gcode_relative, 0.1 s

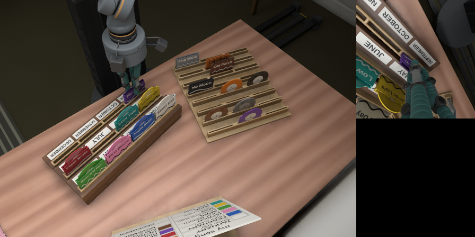R 408 -177 66, 0 0 -100, -98 -19 0, 13. Base. Camera 922 -416 764, -43 33 -84, 61 79 0

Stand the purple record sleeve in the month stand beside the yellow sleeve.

G91 G1 X0.0 Y0.0 Z0.0 A0.0 B0.0 C0.0 S10.1
